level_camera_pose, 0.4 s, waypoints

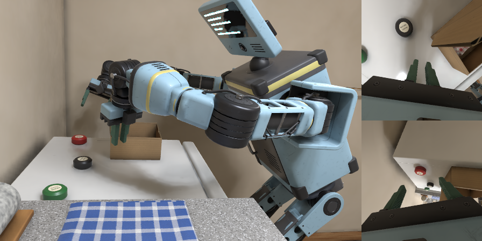R -338 259 1101, -10 69 -72, 92 34 20, 85. L -161 270 762, -12 96 25, 68 -10 72, 20. Base. Camera 1225, 2 25 97, 100 -9 0
R416565525490569428592534520085 L460568440488596525568490572020 B500500500

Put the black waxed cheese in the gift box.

R415572517483566427598520495085 L446573435487595529585496552060
